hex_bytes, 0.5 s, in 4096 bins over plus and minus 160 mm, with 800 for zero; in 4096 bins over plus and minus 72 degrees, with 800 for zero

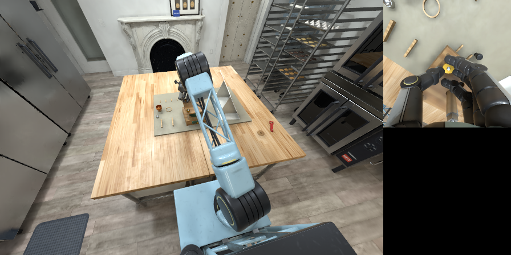R -57 704 899, 0 100 0, 63 0 78, 16, tips 0 -18 175, 30 2 177, 0 22 178, -30 -5 172. Base. Camera 1791, 0 77 64, 100 0 0

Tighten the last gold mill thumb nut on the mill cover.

8057CA8007FF803ADFFD7800800800800800800800800800800800800800800800
